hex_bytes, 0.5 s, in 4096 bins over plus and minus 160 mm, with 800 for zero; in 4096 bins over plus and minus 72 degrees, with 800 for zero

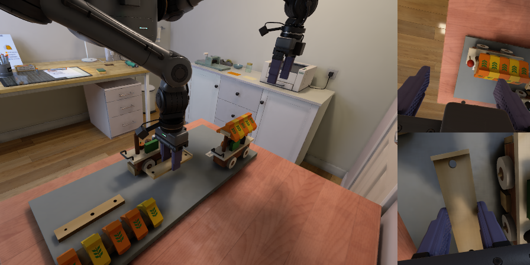R -50 402 488, 1 100 0, -73 1 69, 39. L 286 155 673, 0 100 0, -67 0 -74, 94. Base. Camera 486, 5 51 86, 100 -9 0

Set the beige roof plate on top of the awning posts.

7B4A8D3817F68037F2B24800800800800800800000800800800
